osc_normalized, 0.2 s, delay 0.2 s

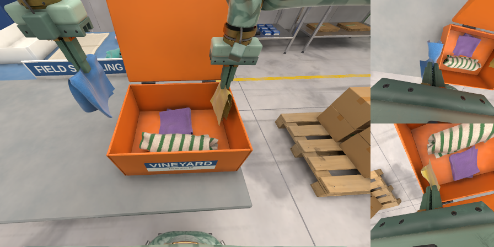R 521 -119 202, 0 0 -100, 1 100 0, 3. L 482 243 280, 0 -1 -100, 0 -100 1, 3. Base. Head 0 52. Camera 162 0 467, 62 0 -78, 0 -100 0

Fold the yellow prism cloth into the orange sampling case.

[0.004, 0.000, -0.152, -0.015, -0.004, 0.022, 0.97, 0.000, 0.000, 0.000, 0.000, 0.000, 0.000, 0.90, 0.000, 0.000, 0.000, 0.000, 0.000]
